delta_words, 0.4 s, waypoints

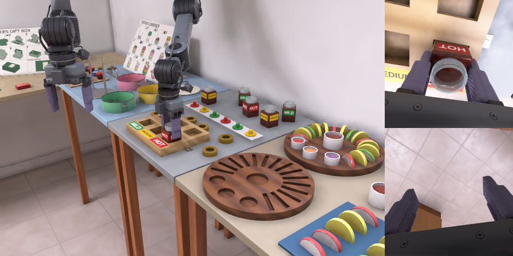R -349 364 953, 2 100 -5, 98 -2 -18, 94. L -86 517 1097, 0 100 0, 57 0 -82, 50. Base. Camera 573, -1 42 91, 100 3 0

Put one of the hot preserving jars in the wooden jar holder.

R right 0 L down 1 open 18 B500500500
